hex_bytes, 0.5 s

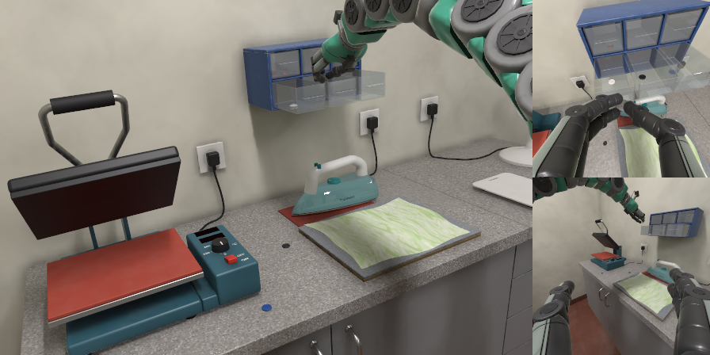R 618 275 771, -97 7 25, 24 -5 97, 126, tips 0 -75 146, 12 74 147, -12 74 147. L 126 142 1029, -28 55 79, 96 13 25, 2, tips 0 12 145, 12 -6 146, -12 -8 146. Camera 576, -3 35 94, 100 9 0

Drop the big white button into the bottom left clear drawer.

8008017FE80080080000080080080080080080080080080098D776A977E78117FFFFF800800800800800800800800800
